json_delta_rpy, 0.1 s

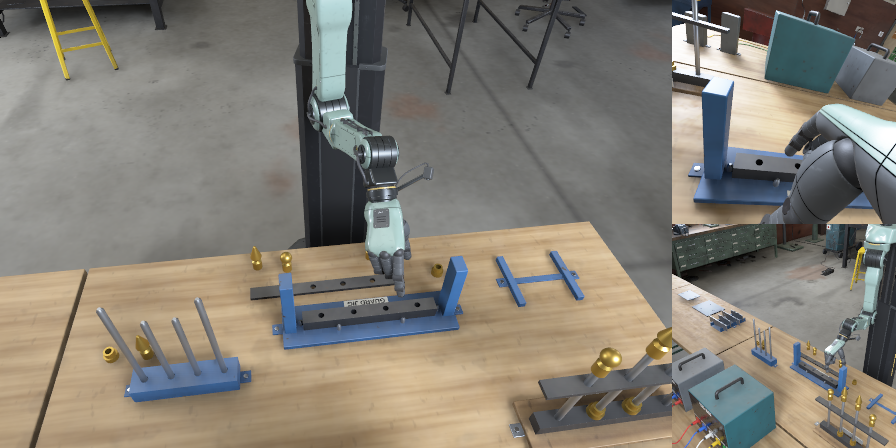R 500 217 89, 10 32 -94, 99 -10 7, 63, tips 20 -2 150, 19 109 150, 8 52 89, -13 49 79. Camera 1143 149 881, -69 -9 -72, -13 99 1

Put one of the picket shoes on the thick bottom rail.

{"arm": {"position": {"x": -5.4, "y": 4.4, "z": -1.6}, "rotation": {"roll": 0.0, "pitch": 0.2, "yaw": -1.4}, "grip": 0.48, "thumb": {"thumb_x": 0.0, "thumb_y": 2.8, "thumb_z": -0.4}}}
